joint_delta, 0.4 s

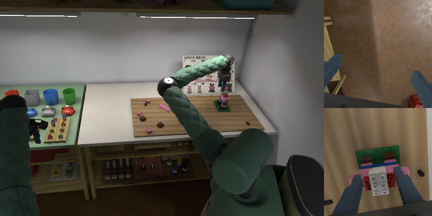R joints 104 45 76 88 -99 -95 25, 93 -1034 169, 1 0 -100, 34 -94 0, 49. L joints 113 15 -93 71 110 -99 57, 865 -52 327, 0 0 -100, 0 100 0, 110. Torso joints 453. Base. Camera 269 563 1071, 12 -81 -58, -98 -18 6

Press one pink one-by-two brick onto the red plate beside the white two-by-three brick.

R494423516514490501429500 L501500500500500499501500 T499 B500500500
